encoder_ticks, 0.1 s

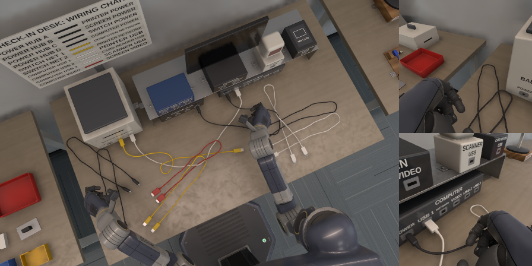R joints 50 5 -51 108 -22 -72 79, 502 -272 810, 46 21 -86, 39 -92 -1, 12, tips 18 28 106, 18 66 107, 7 44 74, -10 40 66, -22 39 59. L joints 2 6 23 121 2 -81 36, 456 331 874, 38 -29 -88, -61 -79 0, 13, tips 17 -27 107, 17 -67 108, 7 -43 74, -10 -40 66, -22 -39 59. Torso joints 538. Base. Camera 302 36 1996, 17 -8 -98, -42 -91 0
2611,2100,1470,3275,1799,1227,2951,12,18,28,106,18,66,107,7,44,74,-10,40,66,-22,39,59,2074,2113,2313,3419,2071,1131,2462,13,17,-27,107,17,-67,108,7,-43,74,-10,-40,66,-22,-39,59,538,0,0,2048

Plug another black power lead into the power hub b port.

2716,2040,1553,3312,2014,1313,2589,12,18,28,106,18,67,107,7,44,74,-10,41,66,-21,39,59,2073,2113,2312,3419,2070,1131,2463,13,17,-27,107,17,-68,108,7,-43,75,-10,-40,66,-22,-39,60,538,0,0,2048
